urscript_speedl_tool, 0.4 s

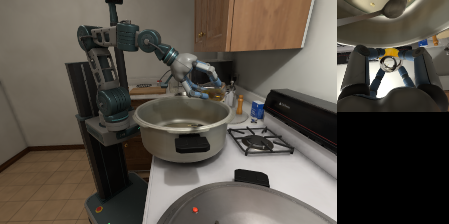R 142 126 572, 77 63 -2, 51 -60 62, 56, tips 0 -40 157, 31 0 157, 0 35 157, -44 0 157. Camera 1276, -2 35 93, 100 5 0

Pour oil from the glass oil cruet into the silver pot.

speedl(in_tool([-0.003, 0.003, -0.011, -0.23, -0.18, 0.01]), a=5)
rq_move(190)
set_thumb([0.000, 0.000, 0.000])
set_index([0.000, 0.000, 0.000])
set_middle([0.000, 0.000, 0.000])
set_ring([0.000, 0.000, 0.000])
